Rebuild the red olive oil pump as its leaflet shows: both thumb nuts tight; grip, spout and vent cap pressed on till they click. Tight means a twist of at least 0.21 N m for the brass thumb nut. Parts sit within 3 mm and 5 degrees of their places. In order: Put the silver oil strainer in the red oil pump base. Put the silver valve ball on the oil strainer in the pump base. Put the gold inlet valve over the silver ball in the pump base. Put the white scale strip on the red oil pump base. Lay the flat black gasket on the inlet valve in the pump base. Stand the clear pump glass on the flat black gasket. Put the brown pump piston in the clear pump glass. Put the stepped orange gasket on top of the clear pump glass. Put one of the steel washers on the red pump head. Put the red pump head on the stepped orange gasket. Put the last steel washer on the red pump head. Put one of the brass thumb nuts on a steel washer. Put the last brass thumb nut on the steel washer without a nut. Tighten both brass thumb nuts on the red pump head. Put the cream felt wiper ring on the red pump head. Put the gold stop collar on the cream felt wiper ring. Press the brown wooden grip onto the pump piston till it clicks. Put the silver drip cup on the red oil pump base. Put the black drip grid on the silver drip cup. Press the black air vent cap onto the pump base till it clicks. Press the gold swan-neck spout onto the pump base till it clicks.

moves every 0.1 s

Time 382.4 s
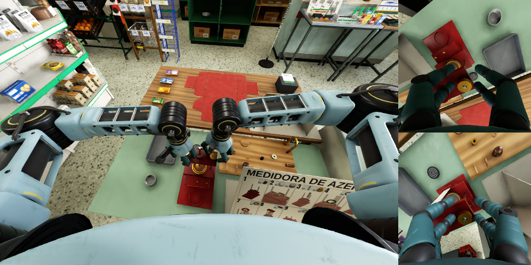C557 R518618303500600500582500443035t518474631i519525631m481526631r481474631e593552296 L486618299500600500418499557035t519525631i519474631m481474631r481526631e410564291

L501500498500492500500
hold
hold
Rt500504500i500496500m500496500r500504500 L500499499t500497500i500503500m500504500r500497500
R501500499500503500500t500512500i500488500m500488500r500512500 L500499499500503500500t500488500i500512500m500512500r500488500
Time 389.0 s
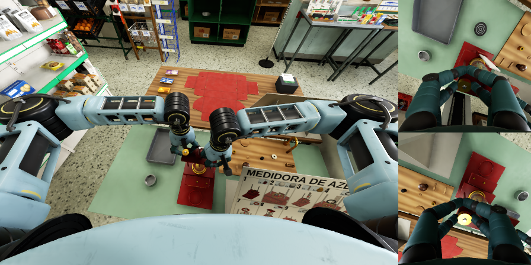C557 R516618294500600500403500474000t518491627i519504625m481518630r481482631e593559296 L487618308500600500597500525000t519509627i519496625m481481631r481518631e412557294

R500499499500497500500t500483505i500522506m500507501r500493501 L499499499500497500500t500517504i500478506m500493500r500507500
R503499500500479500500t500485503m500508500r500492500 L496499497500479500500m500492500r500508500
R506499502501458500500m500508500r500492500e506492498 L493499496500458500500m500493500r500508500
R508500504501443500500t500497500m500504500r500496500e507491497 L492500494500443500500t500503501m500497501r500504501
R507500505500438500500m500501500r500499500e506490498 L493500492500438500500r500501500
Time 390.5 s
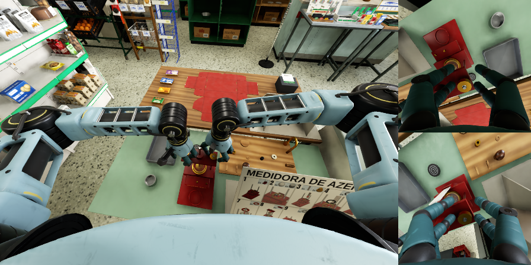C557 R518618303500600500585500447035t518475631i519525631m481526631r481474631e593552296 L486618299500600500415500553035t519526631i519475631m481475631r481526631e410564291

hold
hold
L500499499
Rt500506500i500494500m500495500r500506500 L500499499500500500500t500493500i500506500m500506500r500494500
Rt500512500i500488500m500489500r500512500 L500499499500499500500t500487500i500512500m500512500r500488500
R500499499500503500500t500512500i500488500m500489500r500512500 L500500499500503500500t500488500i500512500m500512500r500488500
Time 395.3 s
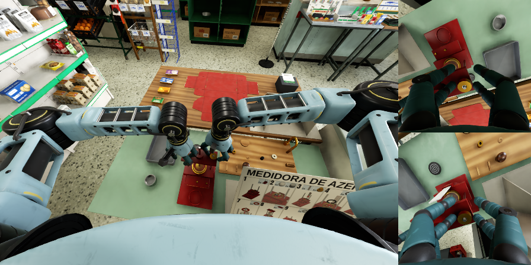C557 R518618303500600500586500449028t518478631i519522631m481522631r481478631e593551296 L486618299500600500414500551028t519521631i519478631m481478631r481522631e410565291

R502500497500517500500t500504500i500496500m500496500r500504500 L498500501500517500500t500494500i500510500m500506500r500493500
R505500495500539500500t500503498i500492497m500490496r500510496 L495500503500539500500t500496499m500500499r500501499
R506500492500556500500t500510495i500482491m500478490r500522490 L494500506500556500500t500497498i500503498m500508497r500492497
R505500490500562500500t500517491i500472484m500468483r500532483 L494500508500562500500t500492496i500510495m500516494r500484494e496489500
R504500489500563500500i500478487m500469483r500531483 L496500509500563500500t500488494i500517491m500525490r500476490e498488501
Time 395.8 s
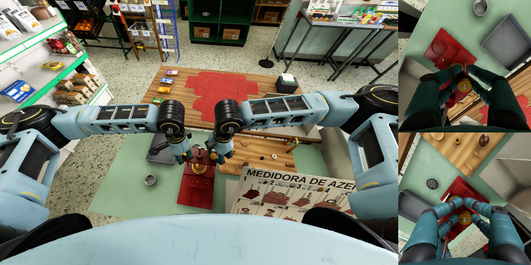C557 R519618301499600500545500411000t518492627i519504625m481518631r481482631e595552295 L484618301500600500455500590006t519511629i519489629m481481632r481519631e408562291

R502499489500563499500t500509495i500487492 L498499509500563500500t500484492i500524486m500533483r500468483
R500499489499563499500 L500499509501563500500t500488494i500518489
R498499489499564500500 L502499509501563500500t500489495i500516491m500532484r500469484
R496499490500564500500 L504499508501563500500t500490495m500531484r500470485
R494499490500563500500 L506499507500564500500i500515492m500531485
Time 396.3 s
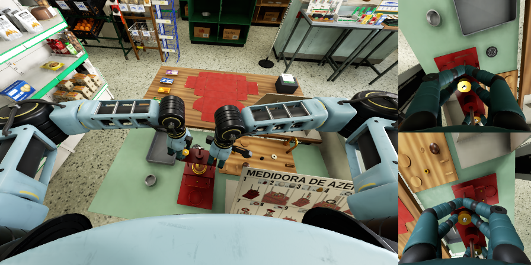C557 R519619297500600500450500413000t518492627i519503625m481518631r481482631e595556295 L484619305500600500549500587000t519506627i519495627m481482631r481518631e409559292

R492499492500563500500e494507503 L507499506500564500500t500491496m500530485r500471486
R492499493500562500500e492505504 L508499504500562499500i500514492m500529486
R493499495500546500500 L506499502500545499500r500472486
L503499500500524499500t500492496i500513493m500528486r500472487
R499499498500508501500 Lm500528487r500473487
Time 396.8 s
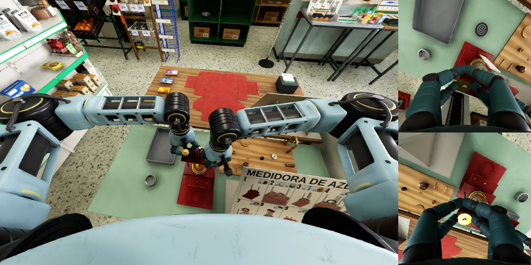C557 R516618294501600500404501474000t518492627i519503625m481518631r481482631e592558296 L487618307500600499597500526000t519506628i519495627m481482631r481518631e412557293

L500499499i500512494m500527488r500473488
L500499499501500500500r500474488
Lt500493497
Li500512494m500526488
Li500511494r500475489
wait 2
Rt500505497i500491495m500474487r500527486 Lt500496498i500507496m500522491r500478491
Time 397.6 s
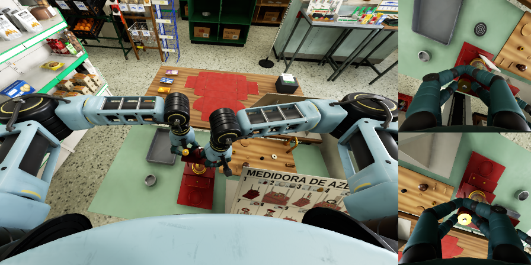C557 R516618294500600500403500475000t518492627i519503625m481518631r481482631e593558296 L487618307500600500597500525000t519506628i519495627m481482631r481518631e412557293

R500499499500499500500t500496501i500504501m500487494r500513494 L500499499500499500500t500506501i500496501m500510496r500490496
Rt500486504i500518506m500503500r500497500 Lt500516503i500483503m500497499r500503499
Rt500483504i500522506m500507500r500493500 L500499499500500500500t500518503i500480504m500493500r500507500
R502499500500487500500m500508501r500492501 L498500498500487500500m500493500r500508500
R505500501500466500500 L494500496500466500500m500494500
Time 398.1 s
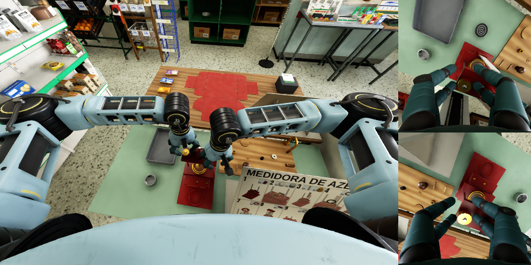C557 R517618295500600500406500466031t518475631i519523631m481524631r481475631e593558296 L487618307500600500594500534032t519524631i519477631m481475631r481525631e412557294

R507500503500448500500m500503500r500497500 L492500494500448500500m500498500r500503500
R507500505500440500500 L492499493500440500500e491502495
R506499506501438500500r500501500 L494500491500437500500r500499500
R505499508501437500500m500499500 L495500490500437500500
R503499508500436500500e503492500 L497500489500437500500
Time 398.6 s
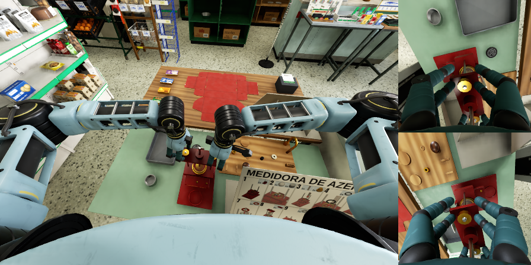C557 R520619298500600500471500404035t518474631i519525631m481526631r481474631e595556294 L484619304500600500529500596035t519525631i519475631m481474631r481526631e409559291

R502500509500436500500e500491501 L499499489500437500500
R500500509500437500500 L501500489500437500500
R497499509501437500500 L502500490499437500500
R495499508501437500500 L504500490499437500500
R494500507501437500500 L506499491500437500500e506506502
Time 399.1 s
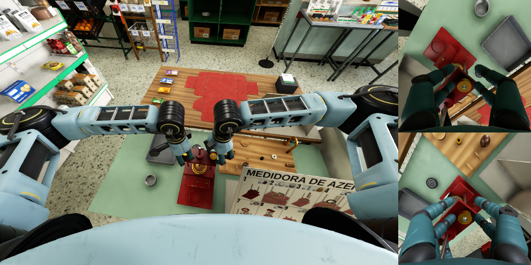C557 R519619302500600500564500423035t518474631i519525631m481525631r481475631e594553295 L485619300500600500437500577035t519525631i519475631m481474631r481525631e408563290

R495500505500451500500 L506499493500450500500
R497499502500472500500 L503500496500471500500
L501500498
hold
hold
Ri500499500m500499500r500502500 Lt500499500i500501500m500502500r500499500
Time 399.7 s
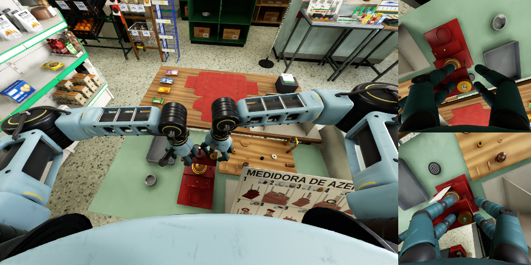C557 R518618303500600500586500449035t518474631i519525631m481525631r481475631e593552296 L486618299500600500414500551035t519525631i519475631m481474631r481525631e410564291

R500500499500499500500t500511500i500489500m500488500r500512500 L500499499500500500500t500488500i500512500m500512500r500488500
R500500499500502500500r500512500 L500499499500503500500m500512500
R503500496500521500500t500512500i500489500m500489500r500508500 L497499501500522500500t500492500i500509500m500509500r500491500
R505500494500543500500t500505500i500495500m500500499r500500499 L495500504500543500500t500498498i500506497m500508497r500493497
R506500491500558500500t500501500i500498499m500494498r500507498e507502496 L494500506500558500500t500493495i500515492m500519491r500481491
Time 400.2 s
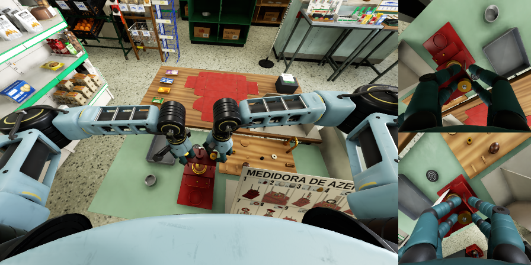C557 R519618302500600500566500425011t518487631i519514631m481520632r481480632e594553296 L485618300500600500434500576011t519514630i519487630m481481632r481519632e409563291

R505500490500563500500t500505497i500491496m500485494r500517494e504501497 L495500508500562500500t500486492i500523487m500529485r500472485
R503500490500563500500t500510494i500482491m500476490r500525489 L497500509500563500500t500486493i500522487m500531483r500470484
R502500489500563500500t500514492i500477487m500470485r500531484 L498499509500563500500i500514492m500531483r500469484
R500500489500563499500t500511494i500482489m500469484r500532483 L501499509501563500500i500513492r500470484
R498500489500564499500t500510495i500484490m500467483r500533482 L503499509501563500500
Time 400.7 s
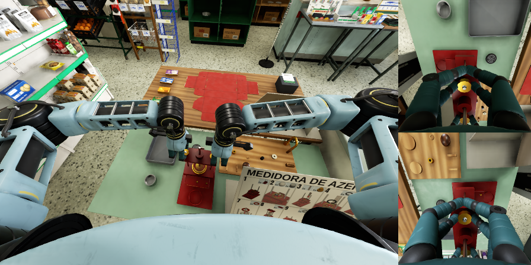C557 R520618298500600500474500403000t518493627i519504626m481518631r481482631e596554294 L484618304500600499526501597000t519508626i519497625m481482631r481518631e408560291

R495499490500564500500t500511495i500483489m500466482r500535481 L504499508501563500500e505492504
R494500490500563500500i500482489m500466481 L506499507500564500500e507492505
R493500492499563501500 L508499505500564500500m500531483e507493505
R492500493499559500500 L508499504500560499500e508494505
R494499495500541500500i500483489m500467482r500534481 L506499502500541499500
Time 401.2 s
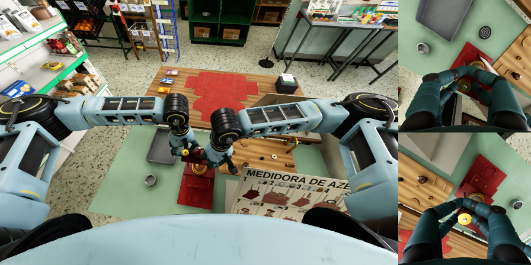C557 R517619294500600500406500465000t518493627i519503626m481518631r481482631e593557295 L487619307500600499594501534000t519508626i519497625m481482631r481518631e412557293

R497499497500521500500i500484490r500534482
Rm500468483 L501499499501506500500
Rt500510495r500533482
hold
Ri500484491r500533483
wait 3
Ri500485490
Ri500485491m500469484r500532483
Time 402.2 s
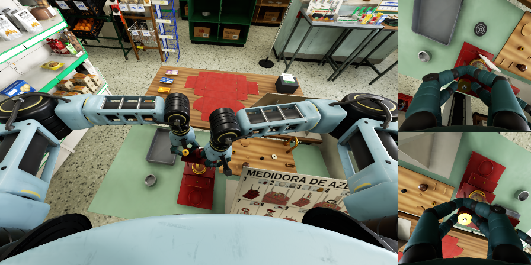C557 R517618294500600500403500475000t518493627i519503626m481518631r481482631e593558296 L487619307500600500597500525000t519508626i519497625m481482631r481518631e412557294

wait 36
R500500498500499500500t500509496r500532484 L500499499500499500500t500492496
Rt500503499i500493496m500477490r500523490 Lt500497499i500505497m500523489r500478490
Rt500491502i500509502m500494497r500506497 Lt500509503i500490504m500506497r500494498
R500499499500497500500t500483504i500521505m500506500r500494500 L499499498500497500500t500517504i500479506m500494500r500506500
R503499500500479500500t500483503i500521505m500508500r500492500 L496499497500479500500t500516504i500479506m500493500r500508501
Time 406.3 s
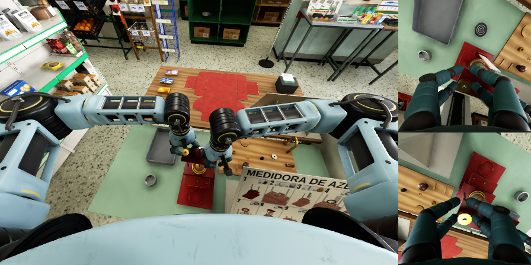C557 R517618294500600500404500472017t518481630i519514629m481521631r481479631e593558296 L487618307500600500596500528018t519519630i519486629m481479631r481521631e412557294

R506499502500458500500t500489502m500508500r500492500 L494499495500458500500m500492500r500508500
R508500504501443500500i500507501m500505500r500495500e508491497 L492500494500443500500m500496500r500505500
R507500506501438500500i500503500m500501500r500499500e505490498 L492500493500438500500r500502500
R506500507500437500500 L494500491500437500500
R504499508500437500500 L496500490500437500500r500499500
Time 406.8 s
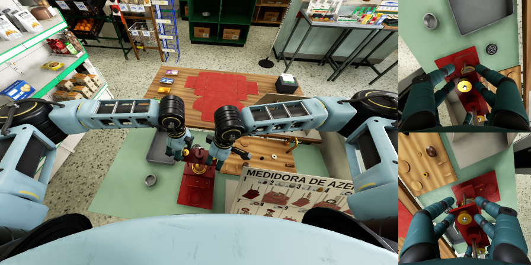C557 R519619297500600500460500408035t518474631i519525631m481526631r481474631e595555295 L484619305500600500540500592034t519525631i519475631m481474631r481526631e409559292

R502499509500437500500 L498500489500437500500
R501500509501437500500 L500500489500437500500
R499500509501437500500 L502499489500437500500
R497499508501437500500e495493503 L503499489500437500500e503506500
R494499508500437500500e493492505 L505500490500437500500e505506501
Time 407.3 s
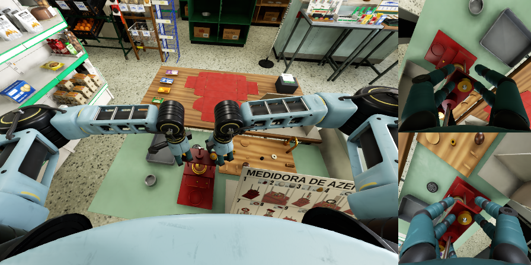C557 R519619302500600500554500416035t518474631i519525631m481526631r481474631e595553295 L484619300500600500446500584035t519525631i519475631m481474631r481526631e408563291

R493499506500440500500 L506500492500441500500e506506502
R495500504500459500500 L505500495499459500500
L502499497499479500500
R500499499501494500500
hold
